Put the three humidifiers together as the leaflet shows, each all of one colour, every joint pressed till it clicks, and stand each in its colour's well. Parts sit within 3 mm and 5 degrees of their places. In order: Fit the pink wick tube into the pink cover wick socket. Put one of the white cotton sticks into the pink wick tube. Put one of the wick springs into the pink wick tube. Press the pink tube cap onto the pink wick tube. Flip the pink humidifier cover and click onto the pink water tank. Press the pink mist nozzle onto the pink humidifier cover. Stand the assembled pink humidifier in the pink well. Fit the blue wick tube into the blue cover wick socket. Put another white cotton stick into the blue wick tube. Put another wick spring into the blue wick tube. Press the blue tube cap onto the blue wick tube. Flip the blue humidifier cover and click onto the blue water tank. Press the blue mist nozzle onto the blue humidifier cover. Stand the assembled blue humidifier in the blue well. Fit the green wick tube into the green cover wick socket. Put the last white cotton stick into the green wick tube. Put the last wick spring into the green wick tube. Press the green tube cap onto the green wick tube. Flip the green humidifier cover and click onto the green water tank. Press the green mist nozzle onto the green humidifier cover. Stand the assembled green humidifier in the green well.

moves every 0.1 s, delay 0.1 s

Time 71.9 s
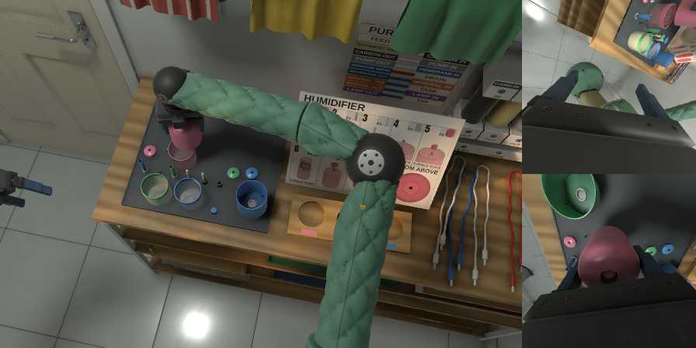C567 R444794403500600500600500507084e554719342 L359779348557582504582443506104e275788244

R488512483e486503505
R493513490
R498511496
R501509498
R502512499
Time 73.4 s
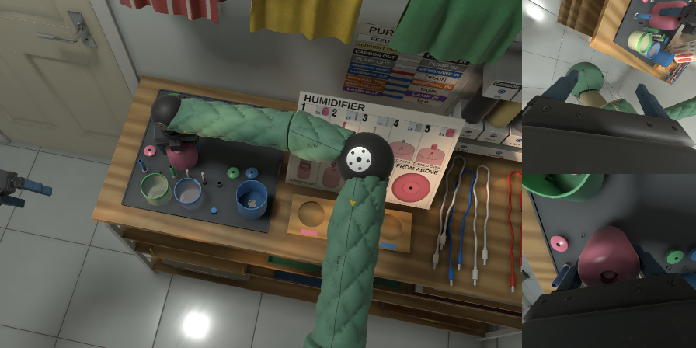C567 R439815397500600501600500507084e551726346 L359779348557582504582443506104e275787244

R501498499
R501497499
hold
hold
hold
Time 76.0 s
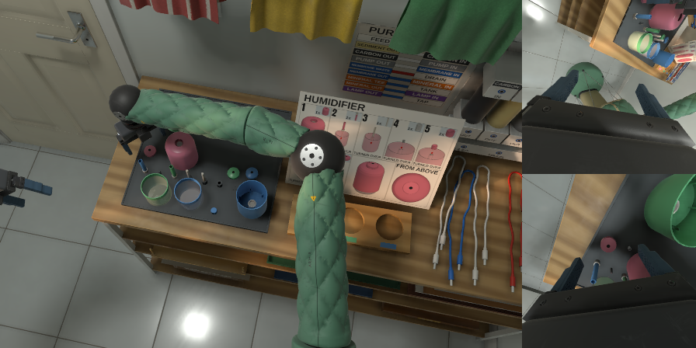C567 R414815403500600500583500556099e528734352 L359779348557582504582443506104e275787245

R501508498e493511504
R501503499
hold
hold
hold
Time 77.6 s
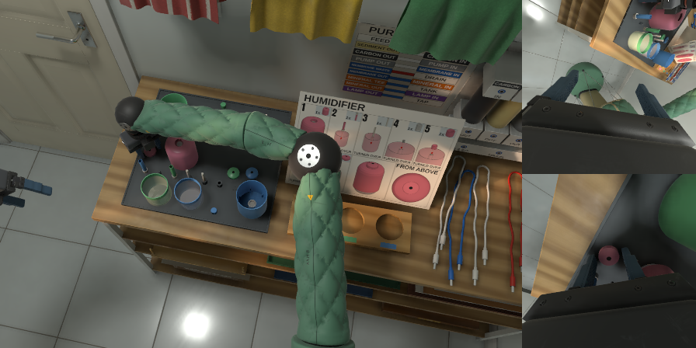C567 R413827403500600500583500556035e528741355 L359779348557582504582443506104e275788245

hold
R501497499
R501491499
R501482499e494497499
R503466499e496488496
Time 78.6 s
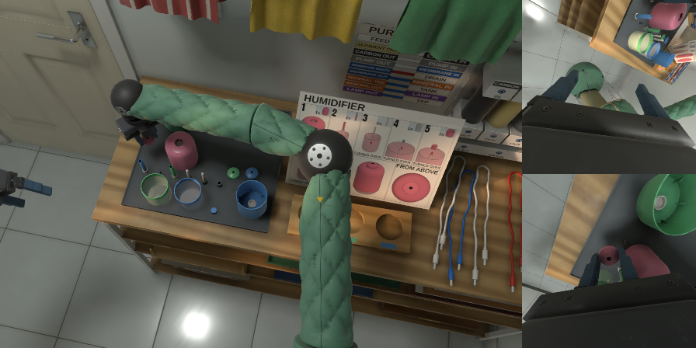C567 R417804402500600500583500556033e533729350 L359779348557582504582443506104e275787245

R548476490e539491492
R548488489e538497493
R535499492
R517506495
R504506498
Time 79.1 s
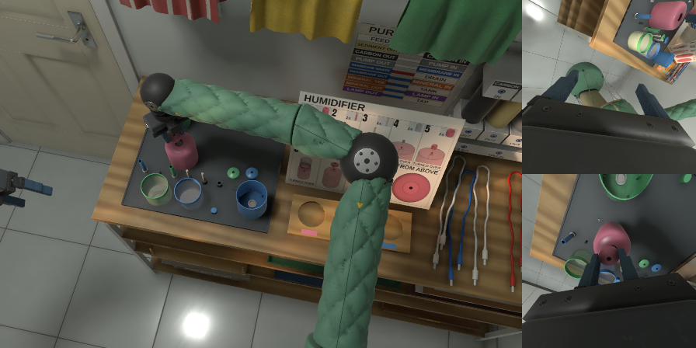C567 R437793398499600500583500556033e553723344 L359779348557582504582443506104e275787244

R501503499
hold
R502499499 L502498498500500500500
L502498499
hold
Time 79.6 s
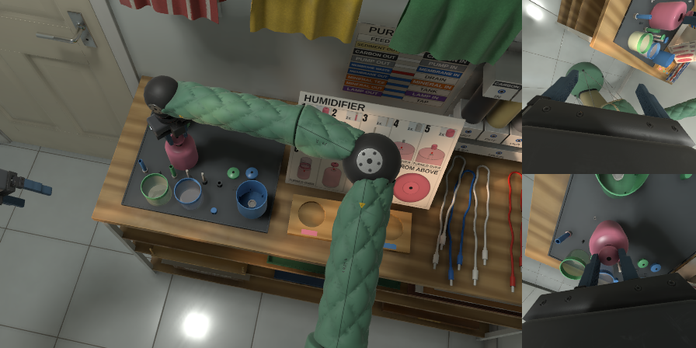C567 R439796397500600500583500556033e554724345 L359779348557582504582443506104e275787244

hold
hold
hold
R501499499
hold
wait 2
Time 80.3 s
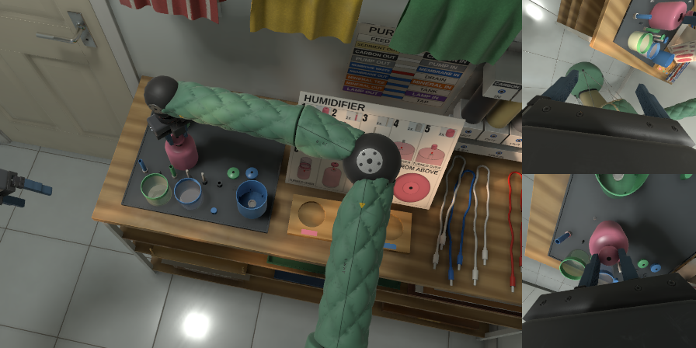C567 R439796397500600500583500556033e554724345 L359779348557582504582443506104e275787244

R501503499
R501508498
R501509499
R501507499
R501506499
R501507499
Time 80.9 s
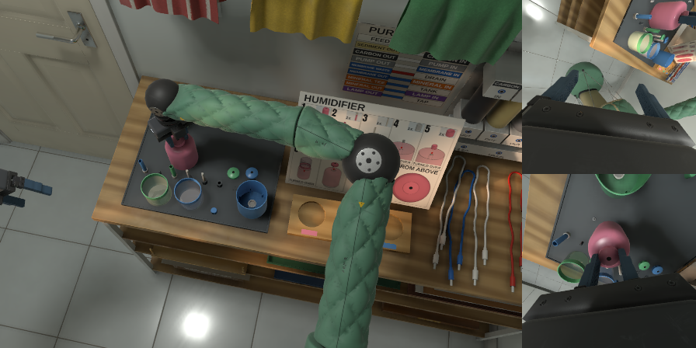C567 R439799397500600500583500556033e554726346 L359779348557582504582443506104e275787245

R501509499
R501509499
R501504500
R501499499e493501502
R501498499
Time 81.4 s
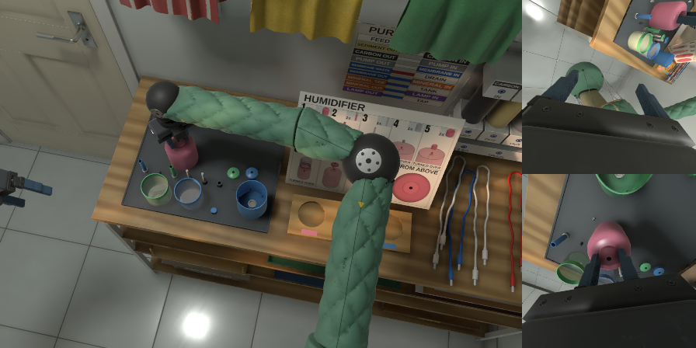C567 R439801397500600500583500556033e554727346 L359779348557582504582443506104e275788245

hold
hold
R501498499501500500540
R501498499500500500540
R501498499500500500540
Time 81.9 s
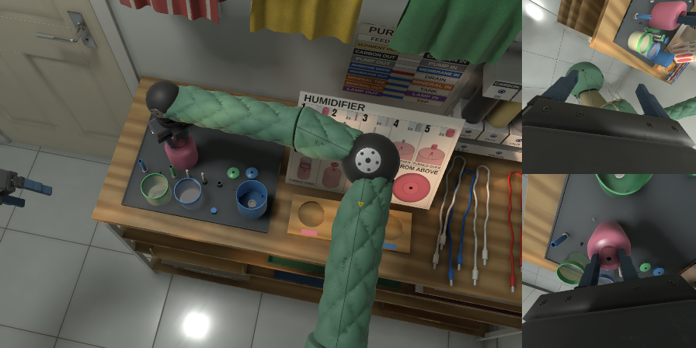C567 R439801397500600500583500556041e554725346 L359779348557582504582443506104e275787244

R501499499500500500540
R501498499500500500531
hold
hold
R501499499
R501504499
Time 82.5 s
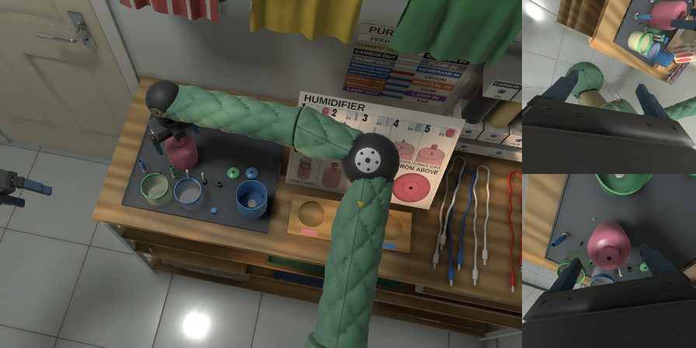C567 R439800397500600500583500556104e554726346 L359779348557582504582443506104e275787244

R501513499
R501521499501500500500
R501526499
R501523499e493513507
R501514499
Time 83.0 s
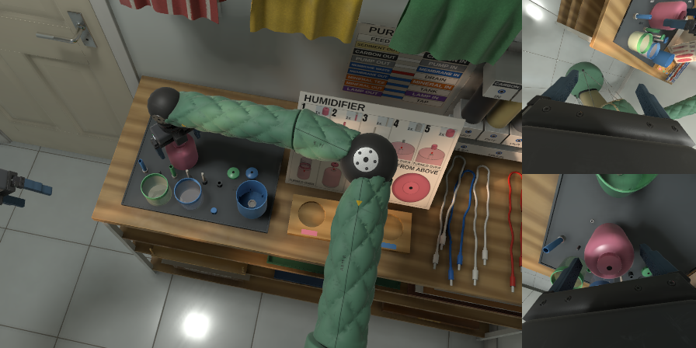C567 R439809397500600500583500556104e554729347 L359779348557582504582443506104e275787244

R501505499
R501502499
hold
hold
hold
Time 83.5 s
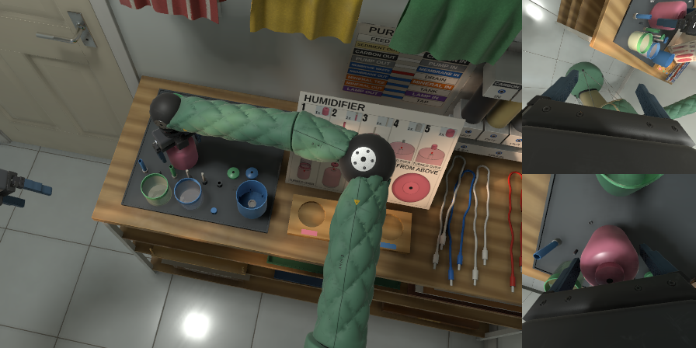C567 R439813397500600500583500556104e553731348 L359779348557582504582443506104e275788244

R501498499500500500460
R501498499500500500460
R501499499500500501460
R501499499500500501460
R501499499500500500490
R501499499500500500490
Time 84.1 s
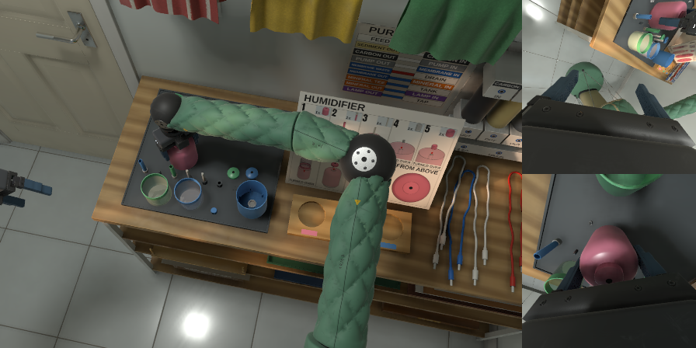C567 R439813397500600500583500556084e554731348 L359779348557582504582443506104e275788245

R501495499500500500490
R502487499500501500500
R508474499500503500500
R519460499500505500500e511486491
R533456497500507501500e523483486
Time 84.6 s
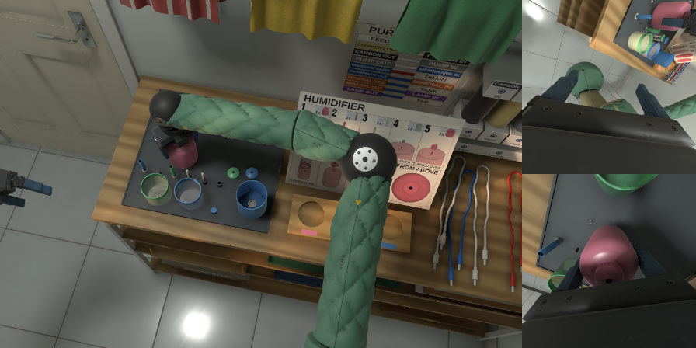C567 R440809397500600500584500554084e555729347 L358779348557582504582443506104e275788245

R544461495500507501500e532486484
R551472493500507500500e537492484
R555478492500508499500e540495483
R556483489500508499500e542498481
R556486485499507500500e543500480
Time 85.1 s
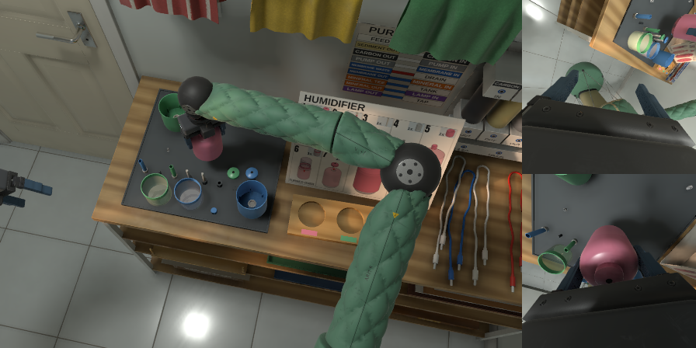C567 R462792395500600501590500543084e575721336 L359779348557582504582443506104e275788244

R556488482499507500500e544501477
R555489479500508500500e543502475
R554490476500508500500e542503473
R552490473500507499500e541504472 L501498499
R551492470499507499500e541507471
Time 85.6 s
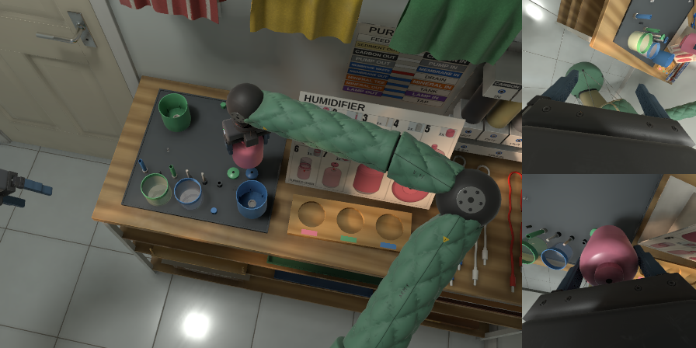C567 R490786386499600501595501530084e600720321 L359779348557582504582443506104e275788244

R549495468499508500500e540510470
R548501465499508500500e541513468
R545509463500507500500e539517469
R537520467500507500500e533520475
R529531473500507500500e525522483
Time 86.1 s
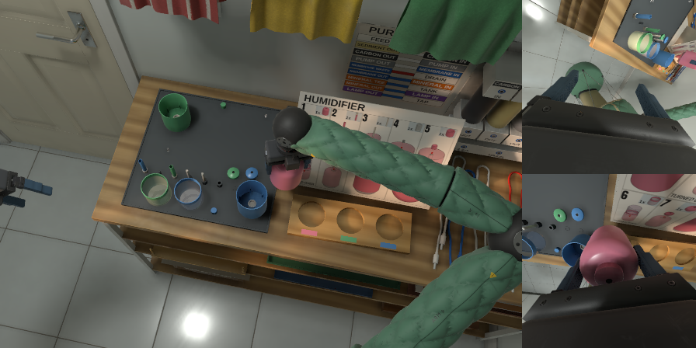C567 R515786369499600501599500517084e623726303 L359779348557582504582443506104e275788244

R520534481499506499500e516519492
R510528490499504499500e507513500
R504519496500503500500e501508504
R502513498e500505504
R501507498
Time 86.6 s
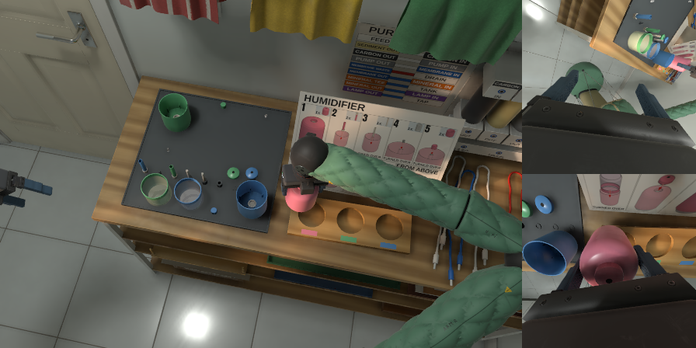C567 R524801361500600500600500508084e632734297 L359779348557582504582443506104e275788244

R501504498
R501501499
R501500500
hold
R501499499
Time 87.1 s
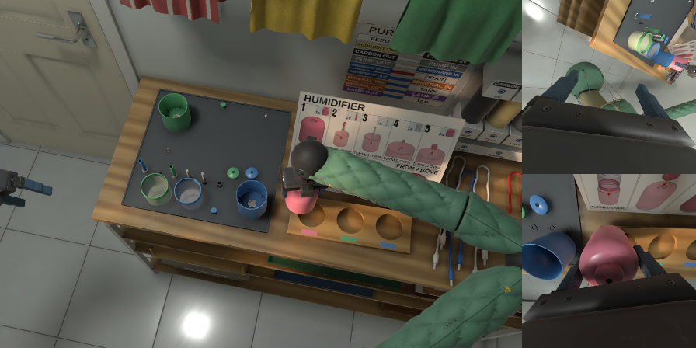C567 R524804360500600500600500507084e633735297 L359779348557582504582443506104e275788244

hold
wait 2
R511501491
R521505482
R523510480
R518513484
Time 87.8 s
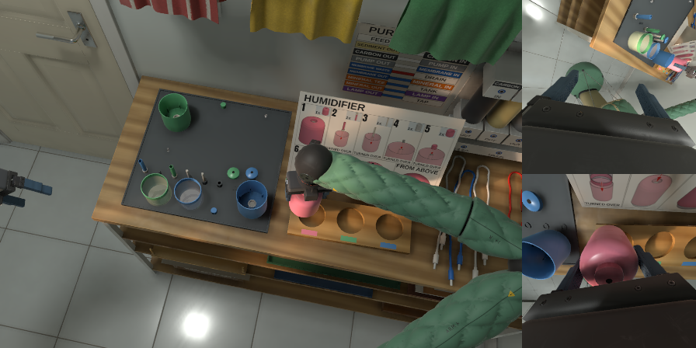C567 R528805357500600501600500507084e637738293 L358779348557582504582443506104e275788244

R509512492
R503510497e500502502
R500508499
R501506499
R501503499
